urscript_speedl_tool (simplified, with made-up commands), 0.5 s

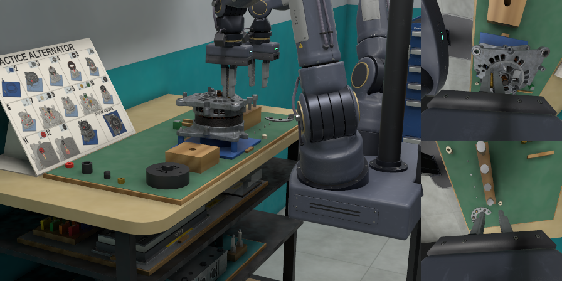R 143 418 2041, 0 100 0, -86 0 51, 30. L 48 384 1759, 0 100 0, -92 0 38, 5. Base. Camera 547, 0 28 96, 100 -1 0

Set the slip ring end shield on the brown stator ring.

right: speedl(in_tool([0.000, 0.001, 0.000, 0.00, 0.00, 0.00]), a=5)
right: rq_move(185)
left: speedl(in_tool([-0.003, -0.004, 0.004, 0.00, 0.00, 0.00]), a=5)
left: rq_move(254)
set_base([0.000, 0.000, 0.000])
